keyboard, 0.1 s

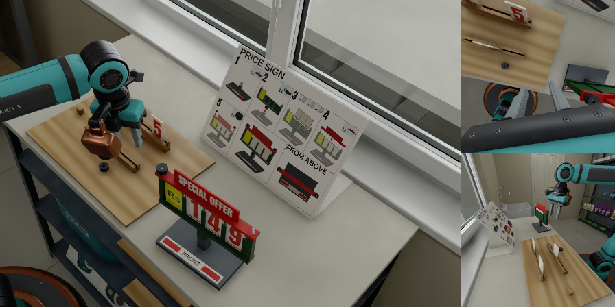R -190 877 855, 12 99 6, 96 -10 -27, 43. Camera 1954, 4 73 68, 100 -6 0

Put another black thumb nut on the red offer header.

> a12 f13 w11 q4
